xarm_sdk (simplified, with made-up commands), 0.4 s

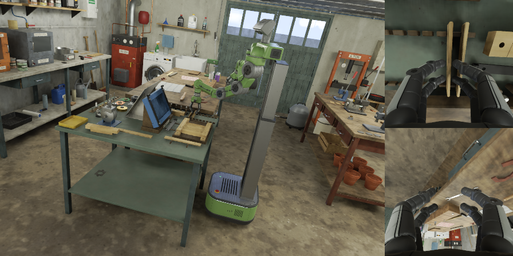R 240 -621 254, 27 -33 -91, 77 64 0, 48, tips 18 -32 147, 18 32 146, -18 32 146, -18 -32 146. L 495 -141 51, 0 0 -100, 100 0 0, 13, tips 18 14 147, 18 -14 146, -18 -14 147, -18 14 147. Base. Camera 148 2055 833, 14 -91 -39, -97 -21 14
right.set_servo_cartesian([240.3, -620.7, 253.9, -179.9, 25.1, 130.1])
right.set_gripper_position(326)
right.move_thumb(18.4, -32.4, 146.6)
right.move_index(18.4, 31.9, 146.3)
right.move_middle(-18.4, 31.9, 146.3)
right.move_ring(-18.4, -31.9, 146.3)
left.set_servo_cartesian([494.6, -140.9, 51.4, 179.8, 0.1, 90.2])
left.set_gripper_position(86)
left.move_thumb(18.4, 14.4, 146.6)
left.move_index(18.4, -14.4, 146.5)
left.move_middle(-18.4, -13.9, 146.7)
left.move_ring(-18.4, 13.9, 146.5)
base.move(0.0, 0.0, 0.0)

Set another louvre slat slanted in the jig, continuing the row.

right.set_servo_cartesian([240.1, -620.5, 254.0, -179.9, 25.1, 130.1])
right.set_gripper_position(327)
right.move_thumb(18.4, -32.3, 147.1)
right.move_index(18.4, 32.4, 145.9)
right.move_middle(-18.4, 32.4, 145.9)
right.move_ring(-18.4, -32.3, 145.9)
left.set_servo_cartesian([491.9, -141.1, 33.7, 179.9, 0.1, 90.2])
left.set_gripper_position(88)
left.move_thumb(18.4, 14.6, 146.6)
left.move_index(18.4, -14.4, 146.4)
left.move_middle(-18.4, -13.5, 146.2)
left.move_ring(-18.4, 13.9, 146.7)
base.move(0.0, 0.2, 0.0)
